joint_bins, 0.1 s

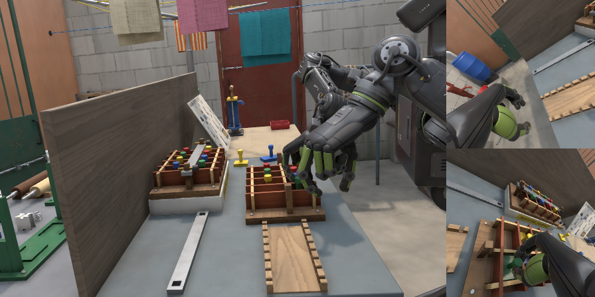R joints 113 0 -102 111 79 -93 128, 381 59 95, 0 0 -100, 95 -32 0, 14, tips 15 31 124, 24 60 125, 6 60 126, -10 42 56, -22 42 51. L joints 129 104 -86 129 84 -102 41, 298 447 214, 0 -1 -100, -93 -36 1, 33, tips 15 -23 125, 23 -71 126, 7 -71 125, -10 -40 66, -22 -39 59. Torso joints 280. Base. Camera 304 1047 436, 27 -93 -24, -96 -26 -9

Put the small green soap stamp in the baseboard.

127 128 127 128 127 129 129 0 128 128 128 128 128 128 128 128 128 128 128 128 128 128 128 128 128 128 128 128 128 128 90 128 128 128 128 128 128 128 128 128 128 128 128 128 128 128 128 128 128 128
